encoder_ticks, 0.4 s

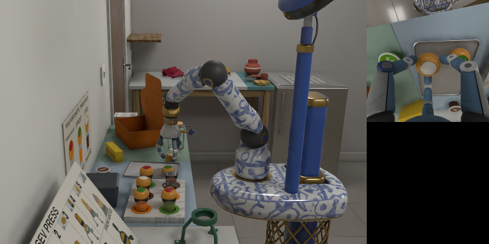R joints -39 37 -77 124 45 56 -115, 391 -142 56, 1 0 -100, 64 76 1, 47, tips 0 -32 146, 29 18 147, -25 14 146. Torso joints 573. Base. Camera 418 1578 747, -5 -95 -30, -100 4 1
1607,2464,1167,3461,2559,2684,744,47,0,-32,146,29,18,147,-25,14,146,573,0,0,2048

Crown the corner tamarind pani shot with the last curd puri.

1369,2434,993,3450,2486,2783,883,32,0,-29,146,26,15,146,-23,13,145,574,0,0,2048
